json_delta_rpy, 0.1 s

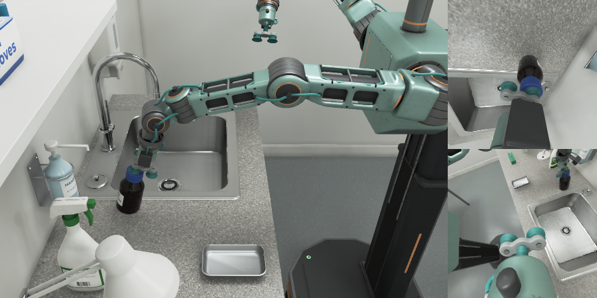R 442 -143 380, 11 70 -71, 99 -13 2, 40. L 795 222 135, 27 0 -96, 96 -5 27, 0. Camera 584 1135 861, -1 -82 -58, -100 1 1

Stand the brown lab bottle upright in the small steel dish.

{}
